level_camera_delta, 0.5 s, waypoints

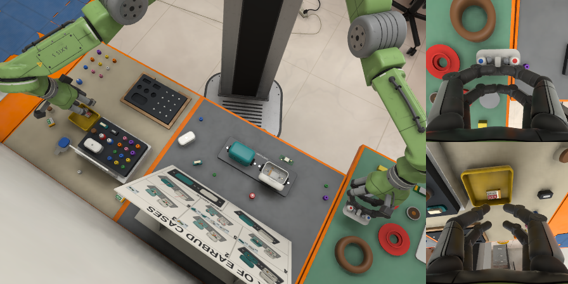R -415 792 433, 16 95 26, -79 -3 61, 22, tips 18 -19 146, 18 19 146, -18 18 147, -18 -18 147. L 412 789 108, -17 95 -26, -85 0 53, 4, tips 19 11 131, 18 -9 131, -18 -6 130, -18 6 130. Base. Camera 853, 0 94 35, 100 0 0

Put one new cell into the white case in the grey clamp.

R464499486502581526501t500500500i500500500m500500500r500500500 L500500500500500500496t500496497i499507496m500503498r500497498 B500500500
